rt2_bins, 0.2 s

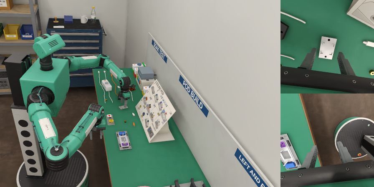R 402 -239 112, 0 0 -100, -97 -24 0, 50. L 547 242 45, 0 0 -100, 48 -88 0, 54. Base. Camera 587 -1340 1167, 5 84 -54, 100 1 10

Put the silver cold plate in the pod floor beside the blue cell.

0 128 128 128 128 128 128 140 128 128 115 129 129 129 133 128 128 128
